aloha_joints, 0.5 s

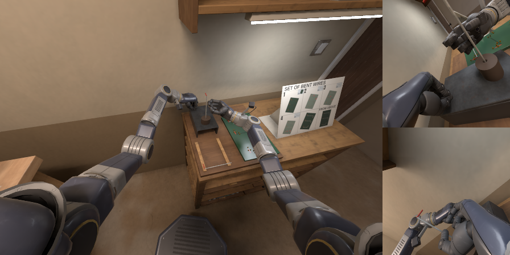R joints 17 46 -33 41 125 -64 -6, 630 -23 196, -25 96 15, 97 25 1, 7, tips 17 31 106, 18 63 108, 6 44 73, -10 40 64, -21 39 59. L joints 2 61 -11 34 55 -62 -62, 717 54 99, 19 -24 -95, -55 78 -30, 0, tips 15 -49 121, 22 -54 127, 4 -50 124, -12 -51 122, -27 -53 109. Torso joints 604. Base. Camera 108 8 623, 65 7 -75, 10 -99 0
[0.037, 1.061, -0.183, 0.589, 0.956, -1.075, -1.082, 0.00, 0.015, -0.049, 0.121, 0.022, -0.054, 0.127, 0.004, -0.050, 0.124, -0.012, -0.051, 0.122, -0.027, -0.053, 0.109, 0.288, 0.807, -0.570, 0.722, 2.176, -1.121, -0.109, 0.07, 0.017, 0.031, 0.106, 0.018, 0.063, 0.108, 0.006, 0.044, 0.073, -0.010, 0.040, 0.064, -0.021, 0.039, 0.059, 0.604, 0.000, 0.000, 0.000]

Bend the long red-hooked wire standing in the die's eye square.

[0.030, 1.056, -0.185, 0.545, 0.953, -1.067, -1.100, 0.00, 0.016, -0.050, 0.120, 0.021, -0.044, 0.123, 0.004, -0.048, 0.124, -0.012, -0.051, 0.122, -0.027, -0.053, 0.109, 0.166, 1.024, -0.585, 0.561, 2.177, -1.036, -0.254, 0.08, 0.017, 0.031, 0.106, 0.018, 0.063, 0.107, 0.006, 0.044, 0.074, -0.010, 0.040, 0.066, -0.021, 0.039, 0.059, 0.603, 0.000, 0.000, 0.000]
